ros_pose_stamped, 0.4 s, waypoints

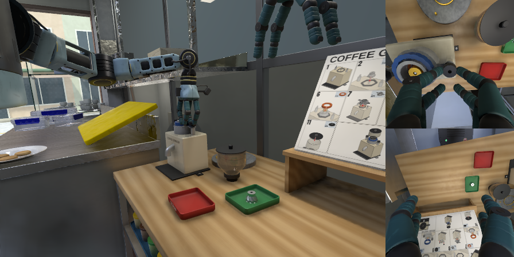R 564 -78 389, 0 0 -100, 0 100 0, 112, tips 19 -66 131, 19 66 131, -19 66 131, -19 -66 131. L 522 367 205, -9 -1 -100, 4 -100 0, 20, tips 19 18 131, 19 -18 131, -19 -16 130, -19 15 130. Base. Camera 256 -387 324, 35 92 -18, 93 -36 -6
right_pose: {position: {x: 0.5642, y: -0.0781, z: 0.3891}, orientation: {x: 0.000, y: -1.000, z: 0.001, w: 0.001}}
right_gripper: {position: 0.1117}
right_thumb: {thumb_x: 0.0186, thumb_y: -0.0658, thumb_z: 0.1312}
right_index: {index_x: 0.0186, index_y: 0.0657, index_z: 0.1312}
right_middle: {middle_x: -0.0186, middle_y: 0.0657, middle_z: 0.1312}
right_ring: {ring_x: -0.0186, ring_y: -0.0657, ring_z: 0.1312}
left_pose: {position: {x: 0.5216, y: 0.3667, z: 0.2050}, orientation: {x: 0.999, y: 0.021, z: -0.043, w: 0.002}}
left_gripper: {position: 0.0204}
left_thumb: {thumb_x: 0.0186, thumb_y: 0.0183, thumb_z: 0.1310}
left_index: {index_x: 0.0186, index_y: -0.0184, index_z: 0.1313}
left_middle: {middle_x: -0.0186, middle_y: -0.0160, middle_z: 0.1299}
left_ring: {ring_x: -0.0186, ring_y: 0.0151, ring_z: 0.1302}
base: {forward: 0.0000, left: 0.0000, turn_left: 0.000}

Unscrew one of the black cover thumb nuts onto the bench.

right_pose: {position: {x: 0.5643, y: -0.0781, z: 0.3891}, orientation: {x: 0.000, y: -1.000, z: 0.002, w: 0.001}}
left_pose: {position: {x: 0.5289, y: 0.3537, z: 0.2057}, orientation: {x: 0.898, y: 0.437, z: -0.037, w: 0.017}}
left_gripper: {position: 0.0035}
left_thumb: {thumb_x: 0.0186, thumb_y: 0.0016, thumb_z: 0.1246}
left_index: {index_x: 0.0186, index_y: 0.0073, index_z: 0.1201}
left_middle: {middle_x: -0.0186, middle_y: 0.0046, middle_z: 0.1214}
left_ring: {ring_x: -0.0186, ring_y: -0.0059, ring_z: 0.1210}
base: {forward: -0.0001, left: 0.0000, turn_left: 0.000}
